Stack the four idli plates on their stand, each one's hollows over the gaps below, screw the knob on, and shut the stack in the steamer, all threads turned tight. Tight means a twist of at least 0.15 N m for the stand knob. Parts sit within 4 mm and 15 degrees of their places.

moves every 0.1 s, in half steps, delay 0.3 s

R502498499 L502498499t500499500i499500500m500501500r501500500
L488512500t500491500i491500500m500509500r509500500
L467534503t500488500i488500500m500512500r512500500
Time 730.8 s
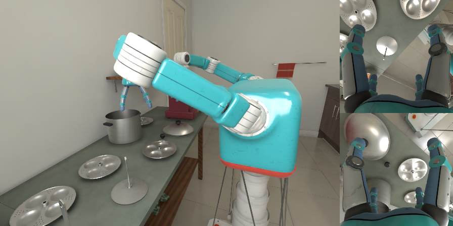C517 R517554497500600500449500414126t500427623i572500623m500572623r428500623e568512546 L463541421499600500550501587126t500573623i573500623m500427623r427500623e484502353

L447554505t500489500i489500500m500511500r511500500
L432568507t500492500i489500500m500511500r511500500
L425576507t500494500i489500500m500511500r511500500
R502496499 L425578507t500495500i489500500m500511500r511500500
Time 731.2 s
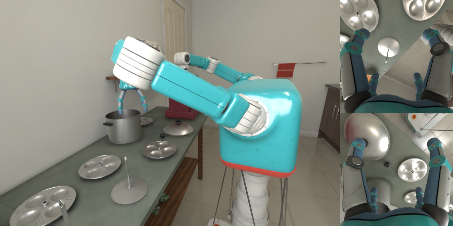C517 R517554497500600500449500414126t500427623i572500623m500572623r428500623e568512546 L458547422499600499550501587113t500563623i563500624m500437624r437500624e483504354

L425576507t500495500i489500500m500511500r511500500
L425576507t500494500i489500500m500511500r511500500
L425576507t500492500i489500500m500511500r511500500e480542542
L427578506t500492500i488500500m500512500r512500500e482546548
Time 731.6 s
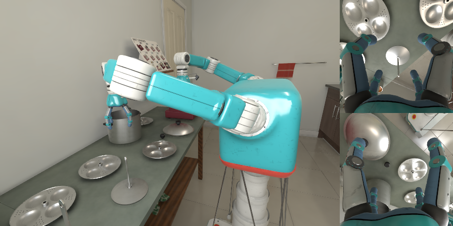C517 R517554497500600500449500414126t500427623i572500623m500572623r428500623e568512546 L442563423500600499550501587093t500555624i551500623m500449623r449500623e478512359

L427578506t500491500i488500500m500512500r512500500e483554554
L427580506t500492500i488500500m500512500r512500500
L439572506503500501500t500489500i487500500m500513500r513500500
L454562504t500488500i494500500m500506500r506500500
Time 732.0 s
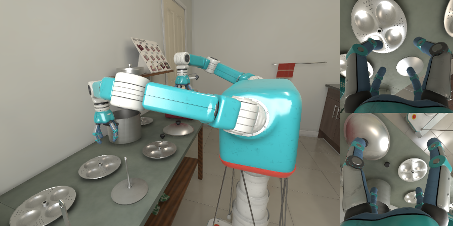C517 R517554497500600500449500414126t500427623i572500623m500572623r428500623e568512546 L425581425500600499550501587072t500547624i539500624m500462624r462500624e473522369

L473540502t500487500i494500500m500506500r506500500
L491516501t500490499i498500499m500502499r502500499
Lt500492497i484500495m500516495r516500495
Lt500496500i498500500m500502500r502500500
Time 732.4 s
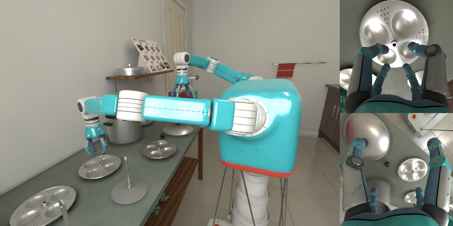C517 R517554497500600500449500414126t500427623i572500623m500572623r428500623e568512546 L413596426501600500550500587047t500534624i527500624m500473624r473500624e471535381

Lt500492498i489500496m500511496r511500496
Lt500484493i481500489m500519489r519500489
Lt500499500i500500499m500500499r500500499
L502492499t500505503i510500504m500490504r490500504
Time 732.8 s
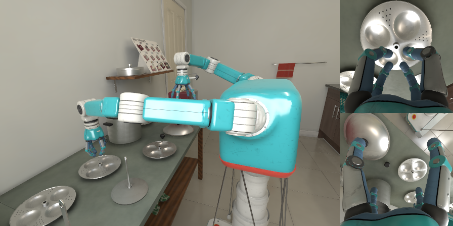C517 R517554497500600500449500414126t500427623i572500623m500572623r428500623e568512546 L412597426500600500550500587030t500525622i518500621m500482621r482500621e471537383

hold
Li510500504m500490504r490500504
hold
hold
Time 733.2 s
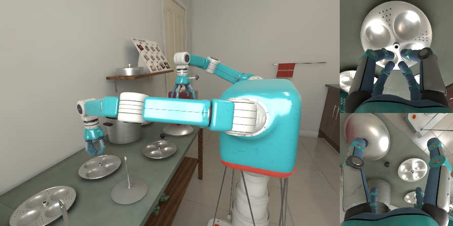C517 R517554497500600500449500414126t500427623i572500623m500572623r428500623e568512546 L412597426500600500550500587020t500519621i514500619m500486619r486500619e471537383

L503518498t500496499i496500499m500504499r504500499
L503540498498500501500t500490496i487500495m500513495r513500495
L502548499t500496499i495500499m500505499r505500499
L502542499t500491496i487500494m500513494r513500494
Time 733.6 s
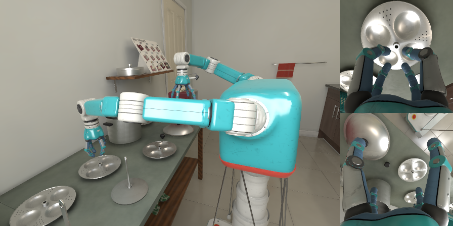C517 R517554497500600500449500414126t500427623i572500623m500572623r428500623e568512546 L412597426500600500550500587034t500524624i523500623m500477623r477500623e471537383

L502538499t500504502i505500503m500495503r495500503
L502532499t500500502i502500503m500499503r498500503
L502522499t500501503i502500504m500498504r498500504
L502508499t500497501i498500501m500502501r502500501
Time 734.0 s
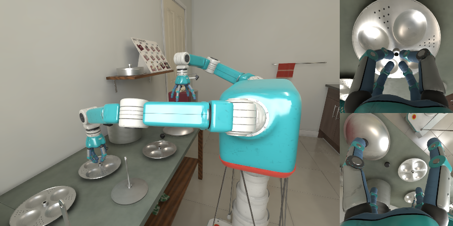C517 R517554497500600500449500414126t500427623i572500623m500572623r428500623e568512546 L413607426500600499550501587015t500515621i513500620m500487620r487500620e471541383

Lt500495500i495500500m500505500r505500500
L502498499t500496499i495500498m500505498r505500498
Lt500491495i486500493m500515493r514500493
Lt500484490i476500484m500524484r524500484
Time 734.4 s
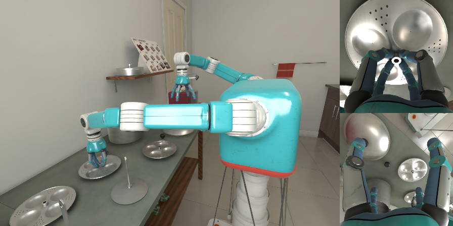C517 R517554497500600500449500414126t500427623i572500623m500572623r428500623e568512546 L413612426500600499550501587017t500516623i515500623m500485623r485500623e471545384

Lt500481487i473500480m500528480r528500480
Li473500480m500528479
L502478499r527500480
L502448499t500482488
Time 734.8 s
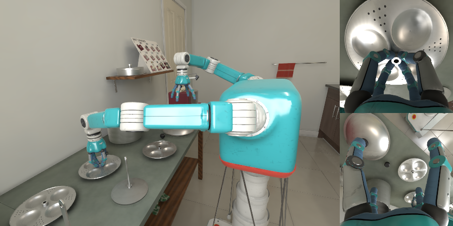C517 R516554497500600500449500414126t500427623i572500623m500572623r428500623e568512546 L413612426500600499550501587011t500512622i512500622m500488622r488500622e471545384

L504418495
L509398492
L517388485
L526390478
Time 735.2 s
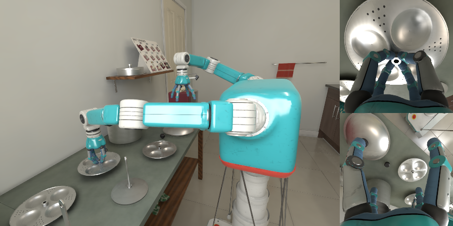C517 R516554497500600500449500414126t500427623i572500623m500572623r428500623e568512546 L413605426500600499550501587011t500512622i512500622m500488622r488500622e470542383

L538402466
L553414455e518438420
L566432443e523444408
L577454434e529458399
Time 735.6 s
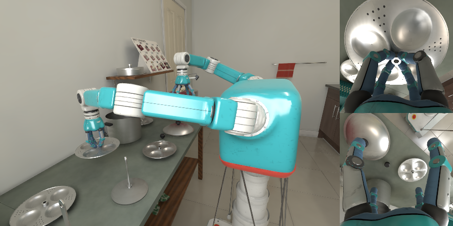C517 R517554497500600500449500414126t500427623i572500623m500572623r428500623e568512546 L417583422499600500550501587011t500512622i512500622m500488622r488500622e471529376

L583472428
L585486427
L585494427
L587498426
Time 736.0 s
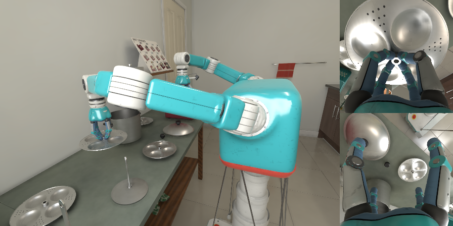C517 R517554497500600500449500414126t500427623i572500623m500572623r428500623e568512546 L431571410499600500550501587011t500512622i512500622m500488622r488500622e476517356

L576504435
L560514449
L537514469
L515506486
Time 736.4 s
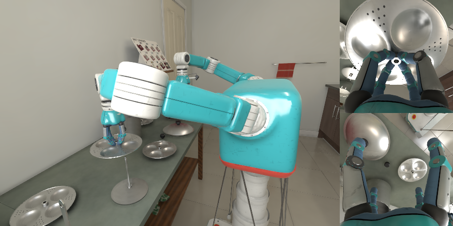C517 R517554497500600500449500414126t500427623i572500623m500572623r428500623e568512546 L449571394499600500550501587011t500512622i512500622m500488622r488500622e486516334

L503500498499500498500
hold
L502496499
L502498499
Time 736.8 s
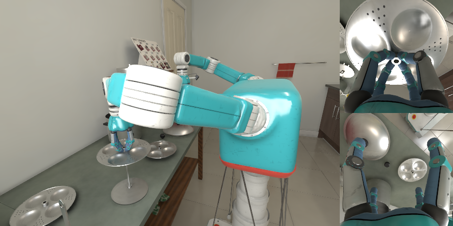C517 R517554497500600500449500414126t500427623i572500623m500572623r428500623e568512546 L456573388499600500550501587011t500512622i512500622m500488622r488500622e492517325

L502502499
L501508497499500498500
L501508497497500499500
L502508499
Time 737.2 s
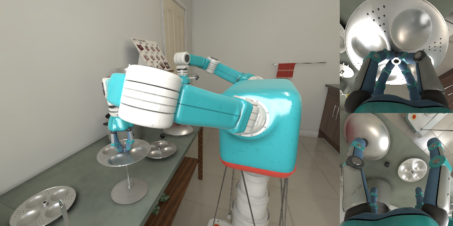C517 R517554497500600500449500414126t500427623i572500623m500572623r428500623e568512546 L456574388500600499550501587011t500512622i512500622m500488622r488500622e492517326

L503508501
L502508499
L502508499
L502508499
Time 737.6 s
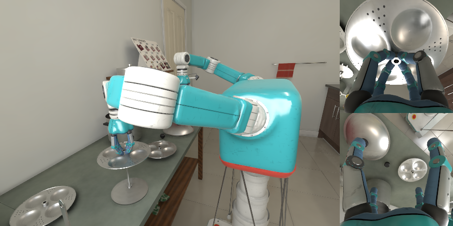C517 R517554497500600500449500414126t500427623i572500623m500572623r428500623e568512546 L456576388500600498550502587011t500512622i512500622m500488622r488500622e491518326

L502508499
L502506499
L502502499
hold
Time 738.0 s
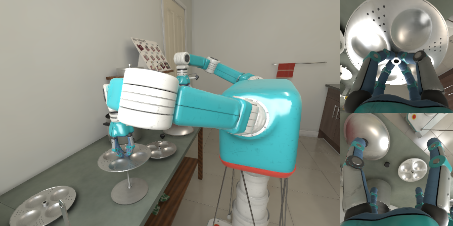C517 R517554497500600500449500414126t500427623i572500623m500572623r428500623e568512546 L456579388500600498550502587011t500512622i512500622m500488622r488500622e491518326

hold
L502510499e499496503
L502524499
L503528501
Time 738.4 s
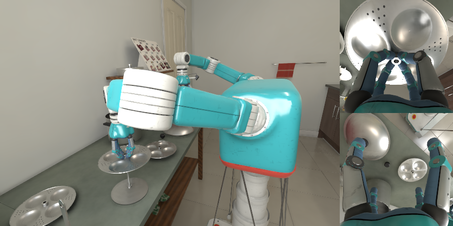C517 R517554497500600500449500414126t500427623i572500623m500572623r428500623e568512546 L456580388500600498550502587011t500512622i512500622m500488622r488500622e491518326

L502526499502500499500
L499518498505500488500
L499510498507500477500
L497506499508500470500
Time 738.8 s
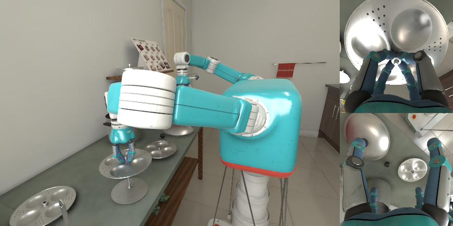C517 R517554497500600500449500414126t500427623i572500623m500572623r428500623e568512546 L456585388500600498550502587011t500512622i512500622m500488622r488500622e490519326

L496506498508500470500
L496508498508500470500
L496508498508500470500i475500483m500526481r528500479
L496510498508500470500
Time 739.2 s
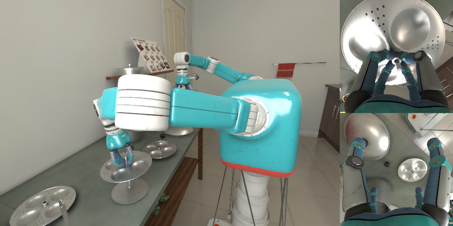C517 R517554497500600500449500414126t500427623i572500623m500572623r428500623e568512546 L455588388518598503549489586010t500512622i512500621m500489621r488500622e488521328

L496514498508500470500
L498526497504500479500t500480487i476501484m500525483
L501538497t500479486i476501485r530501477
L503542498
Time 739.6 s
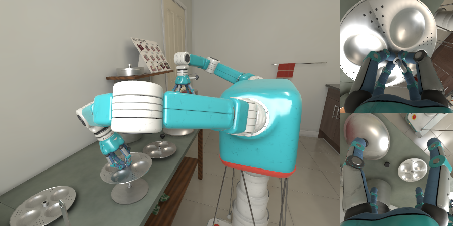C517 R517554497500600500449500414126t500427623i572500623m500572623r428500623e568512546 L455590388538592509545473585011t500514623i511500620m500489621r487500623e485524332

L503542498i477501485m499524484r530501477
L503540498i477501485m499524484r530501476
L503536498i477501485m499524484r530501476
L503530498i477502485m499524484r530501476e493508508
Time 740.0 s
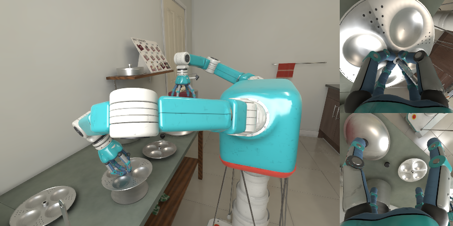C517 R517554497500600500449500414126t500427623i572500623m500572623r428500623e568512546 L455596388543590510543470585011t500514623i511500620m500490621r487500623e482527334

L503526498t500483490i482501490m499518489r524501483
Lt500494497i493500497m500507497r509501495
Lt500501500i501500500m500499500r499500500
Lt500502500i502500500m500498500r498500500
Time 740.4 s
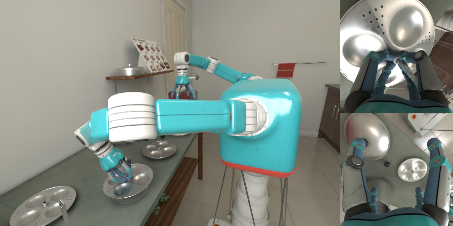C517 R517554497500600500449500414126t500427623i572500623m500572623r428500623e568512546 L455603388543590510543470585011t500514623i511500620m500490621r487500623e481530336

Lt500503500i503500500m500497500r497500500
Lt500504500i503500500m500497500r496500500
Lt500505500i507500501m500493501r494500500
Li506500502m500493502
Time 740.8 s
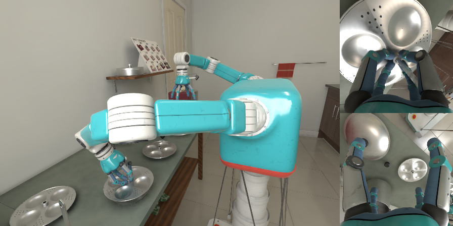C517 R516554497500600500449500414126t500427623i572500623m500572623r428500623e568512546 L455605388544589510543469585015t500516623i513500621m500488621r485500623e480530336

Li505500502
L502498499t500501500i503500501m500496501
Li503500501m500497501
Li504500501m500497501
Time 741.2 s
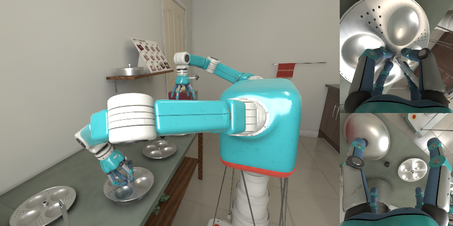C517 R517554497500600500449500414126t500427623i572500623m500572623r428500623e568512546 L455605388544589510543469585026t500521623i519500622m500481622r479500623e480530336

Lm500496502
Li504500502
Li504500502
L502496499i504500502m500496501
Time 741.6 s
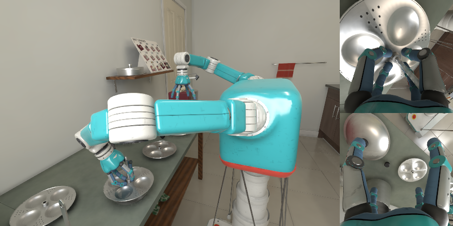C517 R517554497500600500449500414126t500427623i572500623m500572623r428500623e568512546 L455605388544589510543469585028t500521623i520500622m500480622r479500623e480530336

L502474499m500496501
L500448500i504500502
L500422500i500500499m500500499
L502408499i498500499m500502500
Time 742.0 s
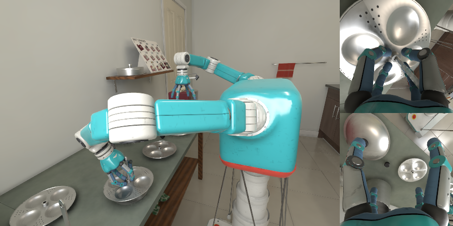C517 R517554497500600500449500414126t500427623i572500623m500572623r428500623e568512546 L455604388544589510543469585030t500521623i522500623m500478623r479500623e480530336

L502402499499494503500
L498404497499486505500t500502500i501500500m500499500r498500500
L479422480497472511500
L457446462493458516500t500502500e525478476
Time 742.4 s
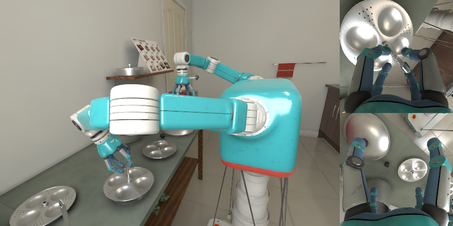C517 R517554497500600500449500414126t500427623i572500623m500572623r428500623e568512546 L455590388544589510543469585031t500521623i523500624m500477623r478500623e483525334

L440476449491452517500e519486482
L434500446490454518500
L440510449490460515500
L456510461493470511500
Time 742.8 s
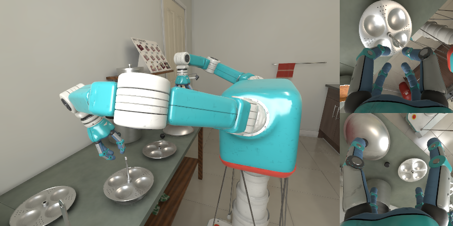C517 R517554497500600500449500414126t500427623i572500623m500572623r428500623e568512546 L448573383532593516523476594034t500523623i524500624m500476623r477500623e488520329

L476506479494482506500
hold
hold
hold
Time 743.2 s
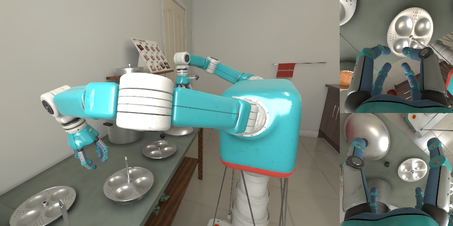C517 R517554497500600500449500414126t500427623i572500623m500572623r428500623e568512546 L437576374519597517501482598034t500524623i524500624m500476623r477500623e489520327

hold
hold
hold
hold
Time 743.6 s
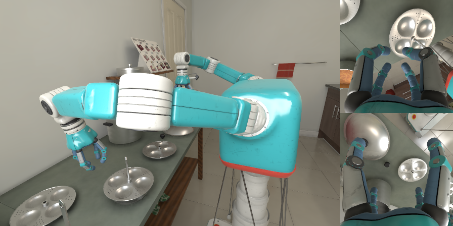C517 R517554497500600500449500414126t500427623i572500623m500572623r428500623e568512546 L436576373518597516498484599034t500524623i524500624m500476623r477500623e489520327

hold
B500500497
B498500488
B496500474
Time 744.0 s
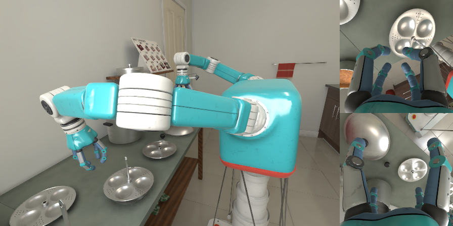C517 R517554497500600500449500414126t500427623i572500623m500572623r428500623e568512546 L436576373518597516498484599034t500524623i524500624m500476623r477500623e489520327

L505496501 B493500460
R504496500 L504496502 B492498449
R503498501 L499498503 B491497439
B489496430
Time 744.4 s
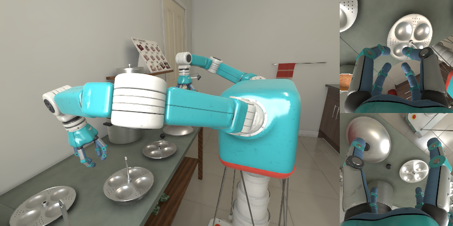C517 R521554500500600500445500416126t500427623i572500623m500572623r428500623e573512546 L434576379519597516503484599034t500524623i524500624m500476623r477500623e486520330

R501498502 B488494422
L502498499 B488492416
B488490413
L499498503500502500500 B489488412
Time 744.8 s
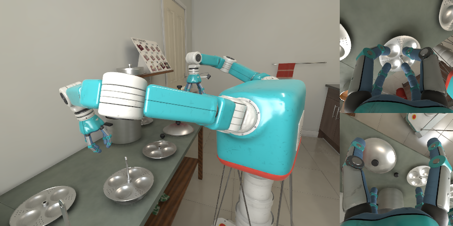C517 R534554506500600500434500425126t500427623i572500623m500572623r428500623e594512544 L431576399521597513517484597034t500524623i524500624m500476623r477500623e475520344

R502498499 B491486414
B493484421
B495483433
L501498497 B497481448
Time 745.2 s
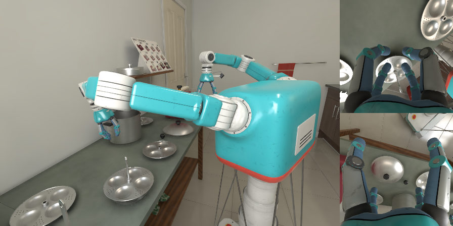C517 R556553512500600500419500441126t500427623i572500623m500572623r428500623e620512537 L433576430523597508538484591034t500524623i524500624m500476623r477500623e464520364

R497498499 B499479467
L498498497
L500498496
R500496496
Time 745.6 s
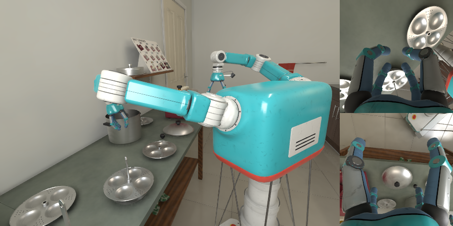C517 R570554515500600500412500453126t500427623i572500623m500572623r428500623e640512529 L437576451524597504551484585034t500524623i524500624m500476623r477500623e457520385

hold
L500498500500498500500
L500498500
hold
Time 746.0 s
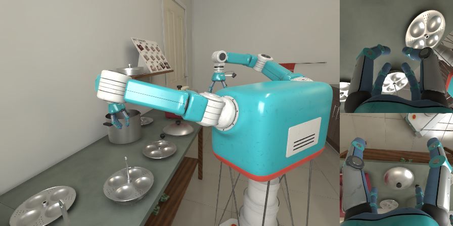C517 R573554515500600500410500456126t500427623i572500623m500572623r428500623e642512528 L437576456524597504553484583034t500524623i524500624m500476623r477500623e456520389

hold
hold
L499498494 B500500500
L488502475499496503500
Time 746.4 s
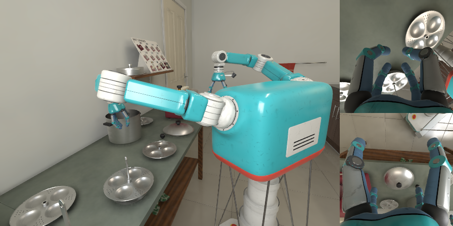C517 R573554516500600500410500456126t500427623i572500623m500572623r428500623e642512528 L437576456524597504553484583034t500524623i524500624m500476623r477500623e456520389

L475506450500490504500
L460510428499486505500
L453514419499484505500
L451516415499484505500
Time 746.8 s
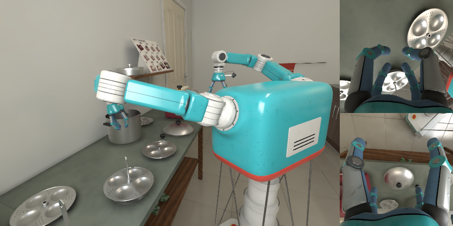C517 R573554516500600500410500456126t500427623i572500623m500572623r428500623e642512528 L435577452523597504551485585034t500524623i524500624m500476623r477500623e456520386

L451514413498484508500
L450514414498484508500
L450514414497484506500
R502498499 L450514414497484506500
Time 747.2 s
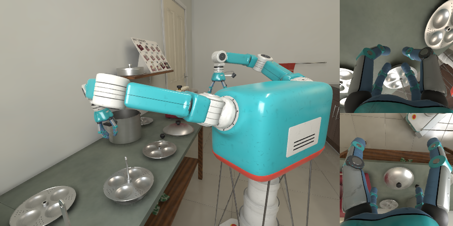C517 R572554516500600500410500455126t500427623i572500623m500572623r428500623e642512528 L425580435518598506541487590034t500524623i524500624m500476623r477500623e458522375

L451514413497484506500
L450516411497482506500
L450516414498482508500
L450516414495484507500
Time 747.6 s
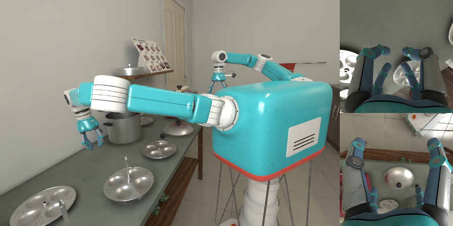C517 R572554516500600500410500455126t500427623i572500623m500572623r428500623e642512528 L415584419513599506532490594034t500524623i524500624m500476623r477500623e461523366

L450514414495484507500
L450516414497484506500
L450518411497482506500
L451518413494484506500
